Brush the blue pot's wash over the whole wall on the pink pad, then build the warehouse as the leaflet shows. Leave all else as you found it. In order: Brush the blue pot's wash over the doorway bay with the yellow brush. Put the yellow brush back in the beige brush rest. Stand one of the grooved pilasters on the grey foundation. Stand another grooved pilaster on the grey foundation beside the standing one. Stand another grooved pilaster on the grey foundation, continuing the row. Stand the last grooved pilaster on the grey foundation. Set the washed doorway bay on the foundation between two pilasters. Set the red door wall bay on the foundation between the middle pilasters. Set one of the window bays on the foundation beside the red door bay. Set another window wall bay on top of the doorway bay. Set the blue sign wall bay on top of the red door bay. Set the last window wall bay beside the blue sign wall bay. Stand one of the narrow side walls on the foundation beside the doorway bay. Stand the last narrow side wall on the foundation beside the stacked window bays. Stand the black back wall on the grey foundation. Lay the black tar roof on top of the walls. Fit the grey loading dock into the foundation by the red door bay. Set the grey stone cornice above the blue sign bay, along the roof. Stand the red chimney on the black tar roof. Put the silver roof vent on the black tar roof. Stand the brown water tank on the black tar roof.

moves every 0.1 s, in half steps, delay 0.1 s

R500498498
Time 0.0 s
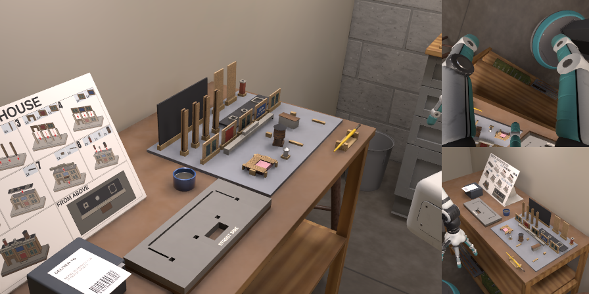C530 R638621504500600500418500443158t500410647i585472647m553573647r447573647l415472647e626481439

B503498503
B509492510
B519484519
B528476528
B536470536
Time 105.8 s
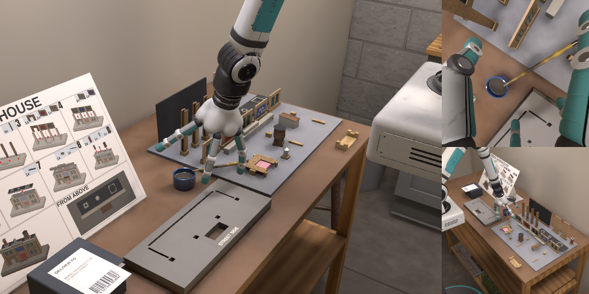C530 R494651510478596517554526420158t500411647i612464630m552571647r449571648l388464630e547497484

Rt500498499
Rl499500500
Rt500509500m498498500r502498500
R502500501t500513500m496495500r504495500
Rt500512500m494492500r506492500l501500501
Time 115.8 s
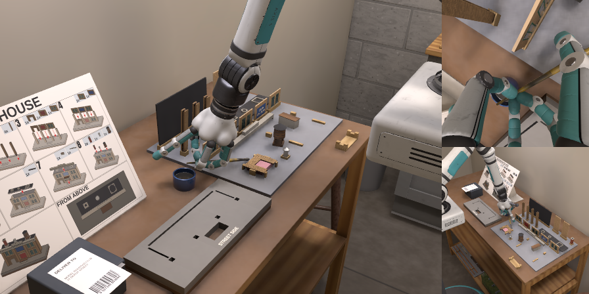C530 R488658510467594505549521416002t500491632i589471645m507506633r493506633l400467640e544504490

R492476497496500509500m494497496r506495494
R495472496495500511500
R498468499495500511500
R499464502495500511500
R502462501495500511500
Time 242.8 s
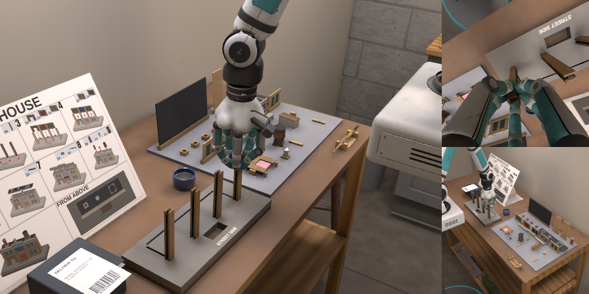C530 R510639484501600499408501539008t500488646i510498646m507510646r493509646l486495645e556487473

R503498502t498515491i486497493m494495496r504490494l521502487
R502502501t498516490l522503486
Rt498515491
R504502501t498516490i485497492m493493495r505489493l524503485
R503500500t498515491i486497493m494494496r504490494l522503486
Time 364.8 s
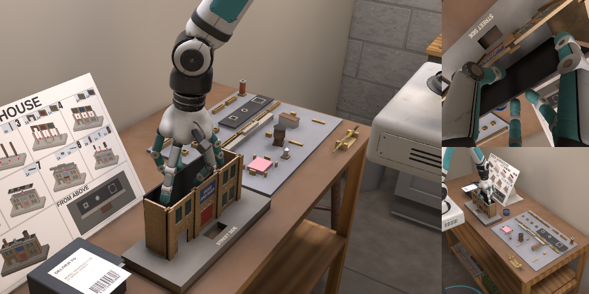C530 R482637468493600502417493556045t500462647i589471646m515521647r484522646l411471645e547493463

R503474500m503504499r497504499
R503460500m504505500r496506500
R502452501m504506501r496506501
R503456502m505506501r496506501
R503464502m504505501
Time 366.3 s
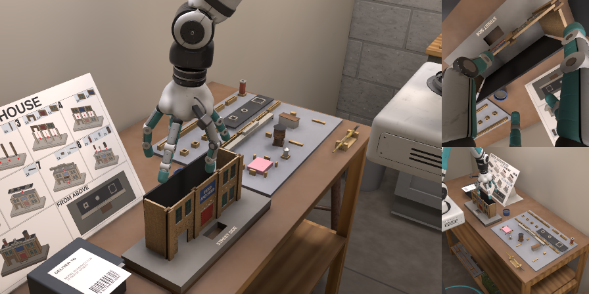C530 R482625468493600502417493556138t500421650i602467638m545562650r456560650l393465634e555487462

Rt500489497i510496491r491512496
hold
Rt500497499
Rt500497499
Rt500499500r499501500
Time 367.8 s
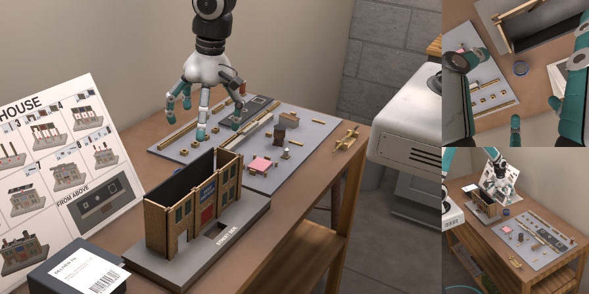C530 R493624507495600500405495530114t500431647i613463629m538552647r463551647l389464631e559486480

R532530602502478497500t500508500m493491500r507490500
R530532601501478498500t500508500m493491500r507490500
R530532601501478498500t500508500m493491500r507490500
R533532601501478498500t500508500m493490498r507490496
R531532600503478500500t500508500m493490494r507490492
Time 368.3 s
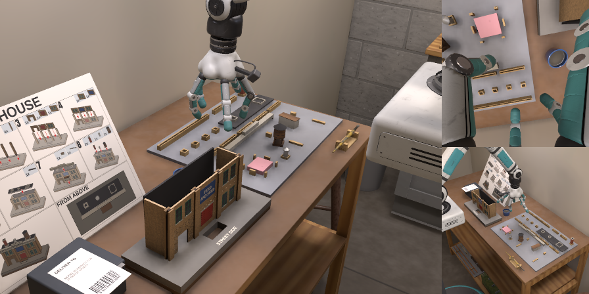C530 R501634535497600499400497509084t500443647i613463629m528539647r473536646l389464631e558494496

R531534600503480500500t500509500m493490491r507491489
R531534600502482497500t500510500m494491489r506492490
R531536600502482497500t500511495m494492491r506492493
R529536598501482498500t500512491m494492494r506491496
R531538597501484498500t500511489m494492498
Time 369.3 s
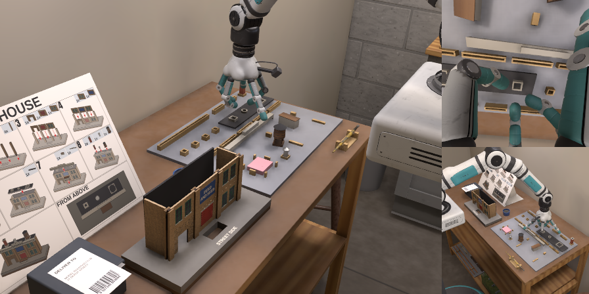C530 R517656588500600499402500479032t500474633i613463629m513518633r486519632l389464631e561525527

R523532564t500497501m500500499r500500501l497499497
R515520541t500503500m500501500
R507508518m501501500
Rt500505499l498499498
hold
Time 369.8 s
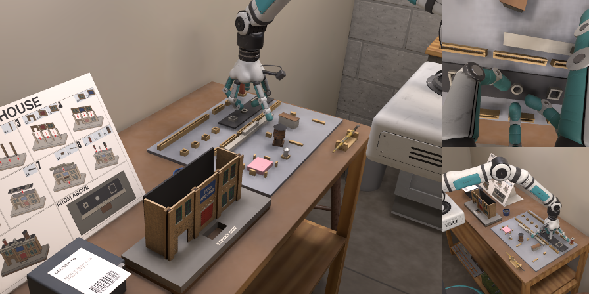C530 R520661599500600499403500477030t500477633i613463629m513519632r486519633l388464630e562534532

hold
hold
hold
R500496497
R498496496
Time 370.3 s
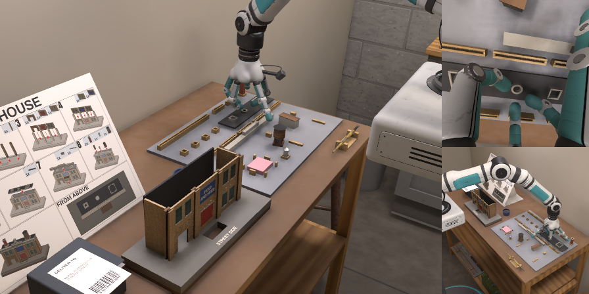C530 R520661598500600499403500477030t500477633i613463629m514519632r486519633l387463629e562534532

hold
hold
hold
R501510498t500503499m498498500r502498499
R502520497t500505499m497496500r503496499
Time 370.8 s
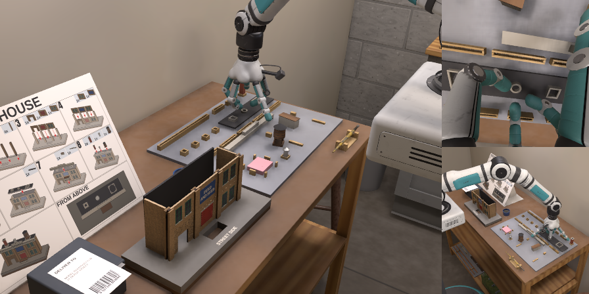C530 R520662598500600499403500477029t500477633i613463629m514518632r486518633l387463629e562535532

R501524496t500505500r503496500
R500520497t500504500m497496500r503496500
R501512498t500504500m497496500r503496500
Rt500505500m497496500r503496500
Rt500499500m497496500r503496500
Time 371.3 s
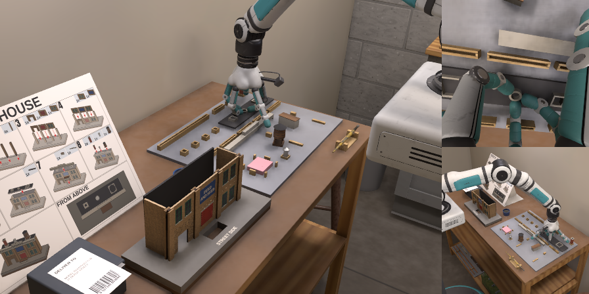C530 R519666598500600500403500477016t500484632i613463629m509513633r491513632l387463629e562538532

Rt500501499m499499499r501499499l501500500
Rt500505496i498501502m497496496r503496496l503501502
R502500497t500510493i495502505m495494494r504495494l505502505
R502488497t500510493i493502506m495493494r505493494l506502505
R502476497i493502506l506502504
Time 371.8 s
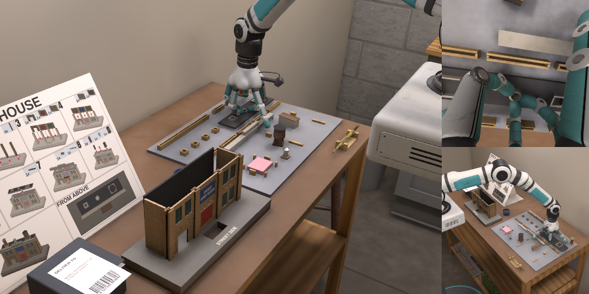C530 R519666598500600499403500477013t500485632i609465633m508512632r492512631l393465635e562537532

R503468500i494502505l506502504
R503470500i494502505l506502504
R501482498i494502504l506502504
Rl507502504
Rl507502504
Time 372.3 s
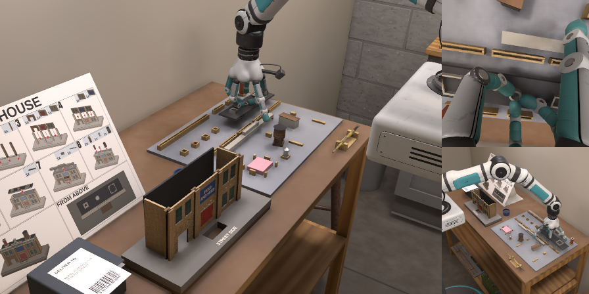C530 R519660598500600499403500477013t500485632i600468640m509512632r492512632l403468641e562533531

Ri496501503l506502503
R501494496i494502503l506502503
R500482480i496501503m495492494
R500468460i499500500
R496452438i499500500
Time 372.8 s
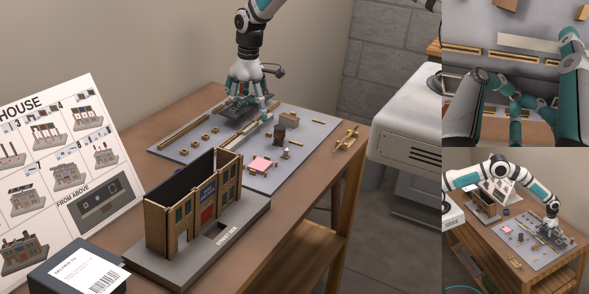C530 R519657594500600499403500478013t500485632i596468642m508512632r492512632l410471645e562528529

R492444420501500498500t500509493i503499498
R487444409
R485450405
R484456404
R481460401
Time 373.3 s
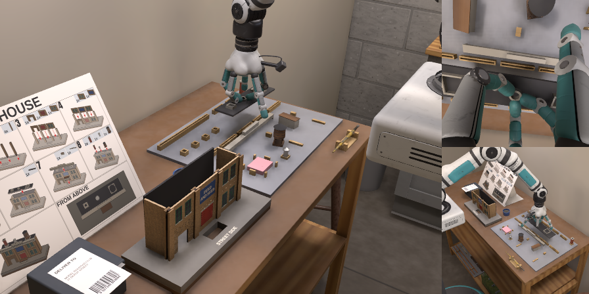C530 R515644570501600501403501478013t500485632i598468641m508512632r492512632l410471645e561508515

R478464402501500498500
R478466402
R476470401498502499500
R474470399498502499500
R474472399
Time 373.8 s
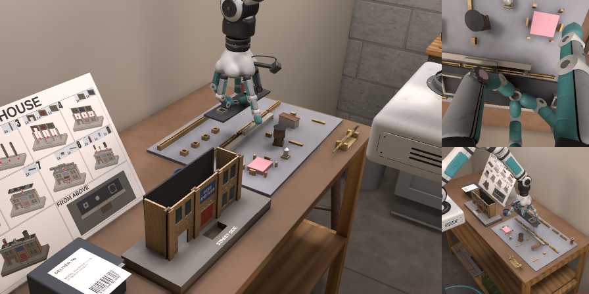C530 R508635543502600501402502479013t500485632i599468641m508512632r492512632l410471645e559495499

R474474399
R475476402500502500500
R473476401
R473478401500500497500
R473478401
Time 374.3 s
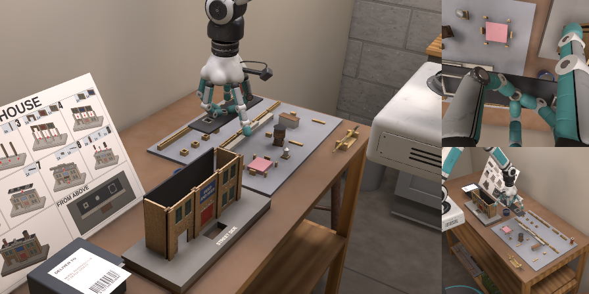C530 R500629515503600502402503480013t500485632i599468641m508512632r492512632l411471645e558489484

R474482399
R474482399500502500500
R474488399
R472492400
R472500400
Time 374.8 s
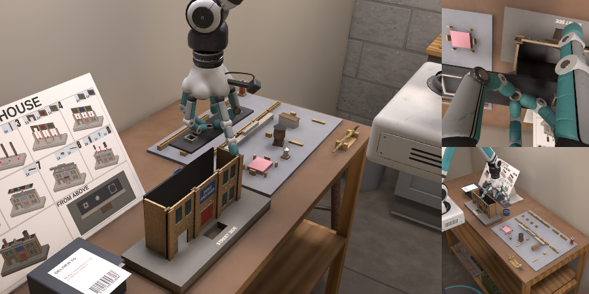C530 R492626487504600503402504480013t500485632i599468641m508512632r492512632l411471645e556487471

R473508401
R474518404500500500500
R476524411
R482524430
R490518453
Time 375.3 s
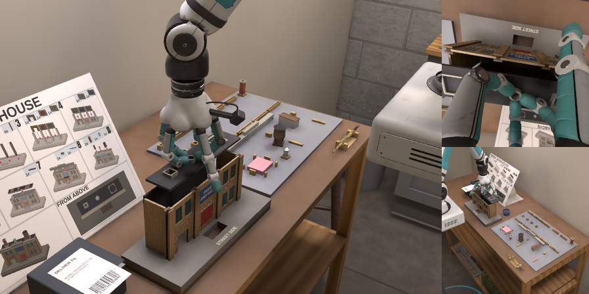C530 R485631463504600504402505480013t500485632i599468641m508512632r492512632l411471645e549491460

R497510478
hold
hold
hold
hold
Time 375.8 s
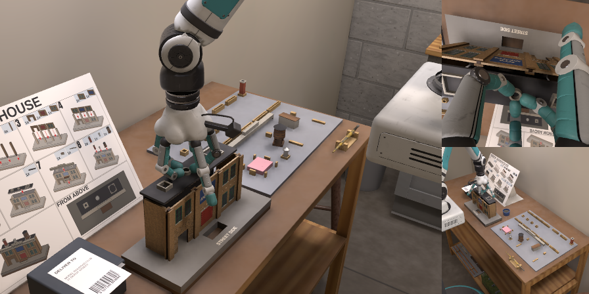C530 R484633460504600503402504481013t500485632i599468641m508512632r492512632l411471645e548492459

hold
hold
R505498504
hold
hold
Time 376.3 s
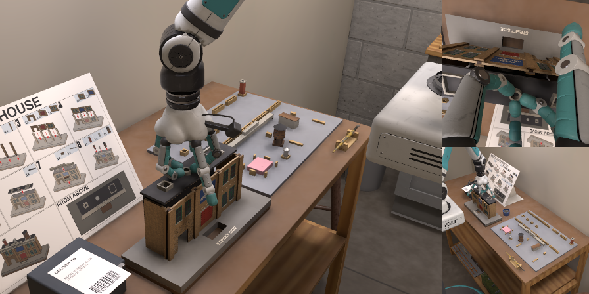C530 R484633460504600503402504480013t500485632i599468641m508512632r492512632l411471645e548492459

R503496500t500509494m496491494
hold
hold
R503500502500502500500
hold
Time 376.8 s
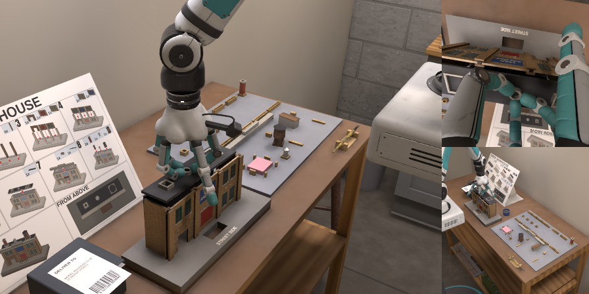C530 R484633460504600503402504481013t500485632i599468641m509512632r492511632l411471645e548492459

R503502502
R503502502
R504502501
R503504500
R503506500500500497500
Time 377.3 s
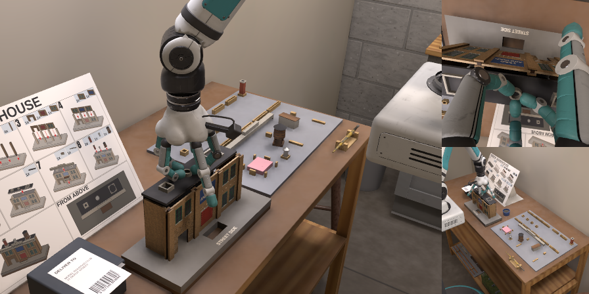C530 R484634460504600503402505481013t500485632i599468641m509512632r492511632l411471645e547493459

R502504501501500496500
hold
hold
hold
R504496501
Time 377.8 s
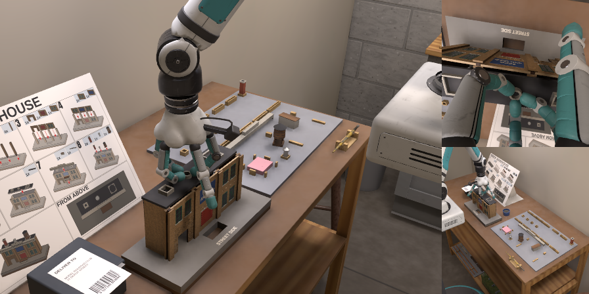C530 R484635460506600503402507481013t500485632i599468641m509511632r492511632l411471645e546494459

R503496502500502500500
R503496502499504502500t500509493m495492492r503493495
R502498501
R503500500500502500500
hold
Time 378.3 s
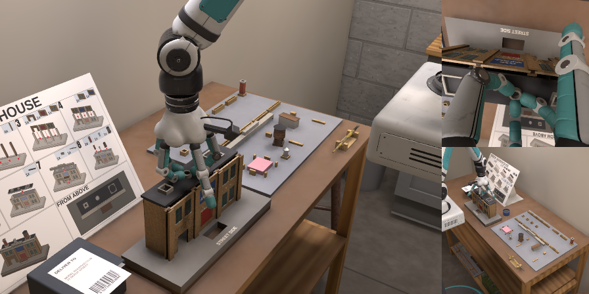C530 R484635460506600503402506483013t500485632i599468641m509511632r492511632l411471645e546494459

hold
hold
Rt500505497m497496497r502497498
Rt500500501m500499500r500499500
Rt500499500m500501500r500501500
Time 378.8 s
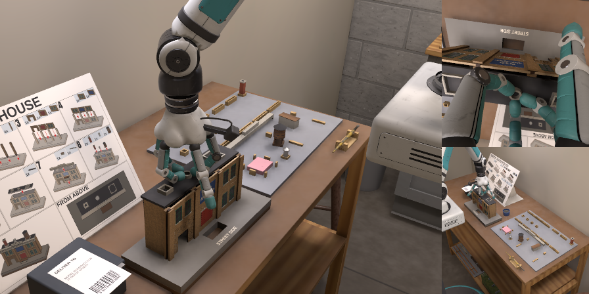C530 R484635460506600503402506484013t500485632i599468641m509512632r492511632l411471645e546494459

Rm501501500r499501500
Rt500499500
Rt500498500m501501500r499501500
Rt500494500m503504500r496505500l498500499
Rt500493500i506498495m503505500r496506500l488496493
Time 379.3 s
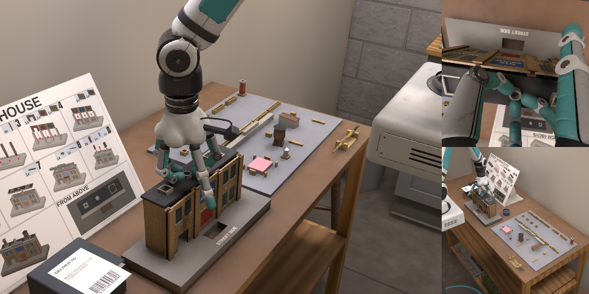C530 R484635460506600503402506484017t500483633i599468641m510513632r491513632l410471645e546494459

Rt500496500i505498496l484495491
Ri510497492r498502501l485495490
R503496502m501502501l488496491
R503490502m501502501r500500501l495498495
R503480500l492497493
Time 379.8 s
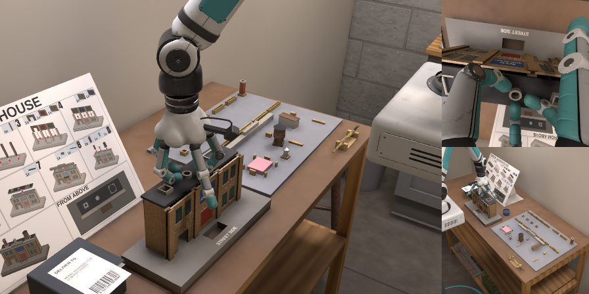C530 R484634461506600503402506484029t500477632i606465635m513518633r487518633l393465635e547493459

R503472500
R503466500i504499497m500499500l495498495
R503464502m500499500l497499497
R503470502i504499497
Ri504499496l496499497
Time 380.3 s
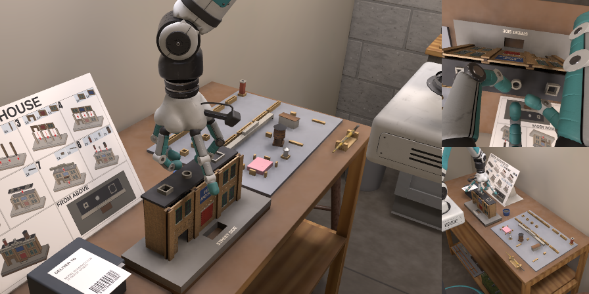C530 R484626461506600503402506484028t500477632i610464632m513518633r487518633l390464631e551489459

R503496500i503499497
Ri503499497l498500498
hold
Rt500505505m497497501r503497501l501500501
Ri493502506l509503507
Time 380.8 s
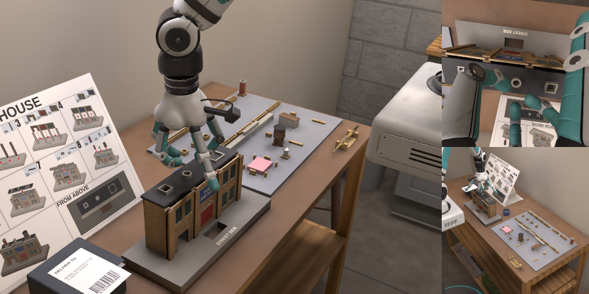C530 R484626460506600503402506484027t500478634i611464631m513517633r487518633l387463629e551489459

Rt500505504m497497501r503497501
Rt500505504i491503507m497496501r502496501l509503507
Rt500505503i491503507r502496501l509503506
Rt500506501i491503506m498496500r502496500l509503506
Rt500509499i491503506m498496500r503496500l509503506
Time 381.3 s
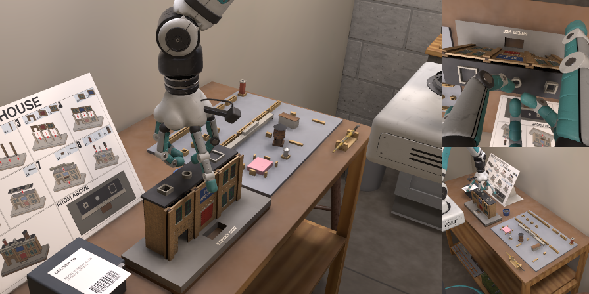C530 R484626460506600503402506484013t500487640i599468641m509512635r491512635l401468639e551489459

Rt500510497i490503506m498496500l510503505
Rt500510496i490503505m497497500r503497500l510503505
Rt500511495i490503505m497497500r503497500l510503505
Rt500511494i491503504m497497500r503497500l510503504
Rt500511494i491503503r503496500l510503504
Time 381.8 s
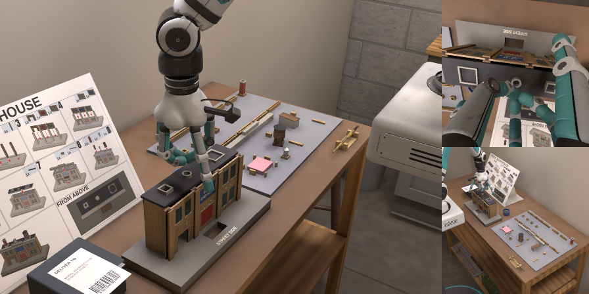C530 R484626460506600503402506484000t500499637i585472648m507509636r493510636l414472646e551489459

Rt500511493i494502502m497496500r502496500l510503504
R507492510t500511492i495502502m497496500r502496500l510503503
R517482527502502501500t500511492i494502502m497496500r502496500l510504503
R527474545505510504500i495502501m497496500r502496500l510504502
R536470556508522506500t500510492i497501500l510503502
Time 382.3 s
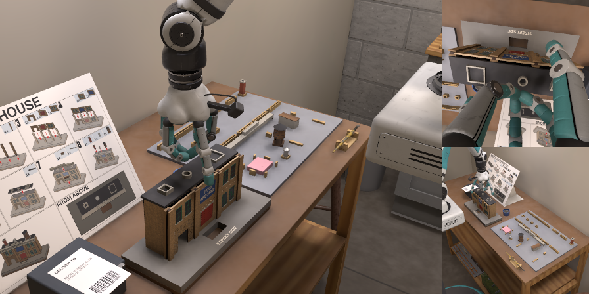C530 R487623466505600504401506487001t500500639i575476652m507510640r493510640l429477651e555487461

R539476561512532507500t500510493i498501500m498496500r502496500
R537482562514534508500t500510493i496501500l506502500
R533488559514534508500t500509493i495501501m498496500r502496500
R533494556514534508500t500508494i495501501l503501500
R534498555514532508500i496501500m497496500r502496500l504501500
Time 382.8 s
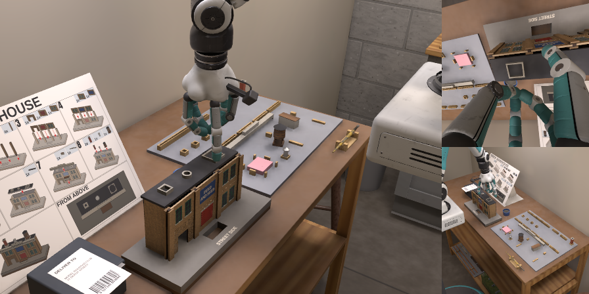C530 R496619482501599515402498518000t500500641i569477652m507510642r493510642l438480652e563481465

R533500554514532508500t500507495i497501500r503496500
R533502554514534508500i497501500
R531506552514534508500t500507496i497501500m497497500l503501499
R532508551514532508500i497501500m497496499r503496499
R531508550516532509500t500507496i497501500m496496499l503501499
